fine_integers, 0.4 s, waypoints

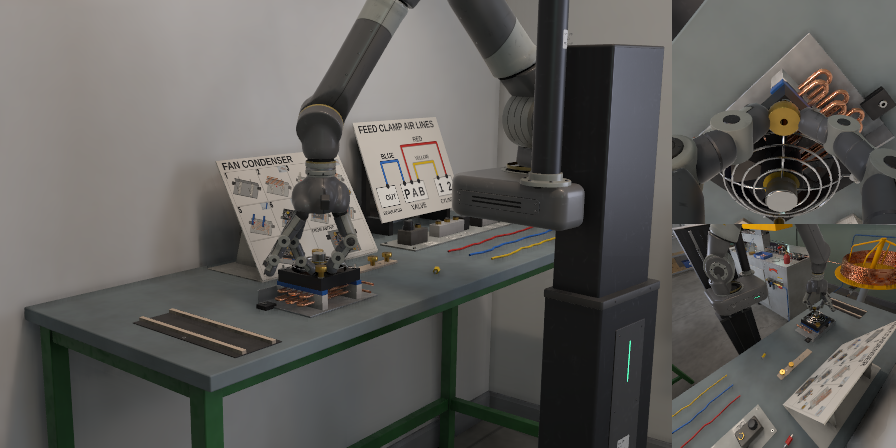R 295 384 96, 0 0 -100, 64 77 0, 18, tips 0 -22 175, 30 100 174, 0 19 177, -30 104 173. Base. Camera -866 1416 466, 72 -67 -18, -68 -73 0
29539,38419,9632,-10643,-29557,-28,1771,0,-2188,17498,3034,10016,17448,0,1913,17721,-3034,10400,17284,0,0,0

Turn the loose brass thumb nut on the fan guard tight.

29504,38498,9754,-14137,-28045,-18,359,0,-30,16556,3034,9918,17504,0,-1525,15982,-3034,10826,16968,37,10,8
